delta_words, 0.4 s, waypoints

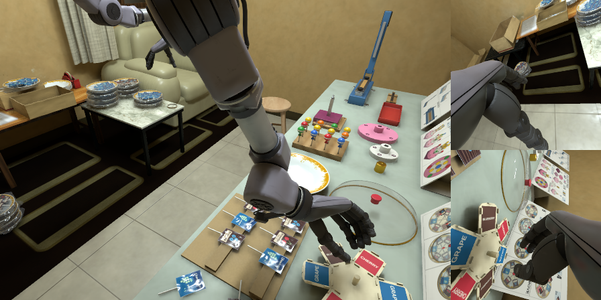R 263 453 352, 56 59 -57, 72 -1 70, 29, tips 15 24 124, 22 69 126, 5 69 125, -13 69 122, -33 70 109. L -295 362 1318, 6 100 5, 100 -6 -4, 96, tips 15 12 123, 26 -105 124, 5 -106 125, -16 -106 122, -40 -102 103. Base. Camera 572, 1 54 84, 100 -3 0

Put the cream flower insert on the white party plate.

R right 2 down 4 near 10 tipnear 1 cw 1 close 1t500500500i500500500m500500500r500500500l500500500 L right 0
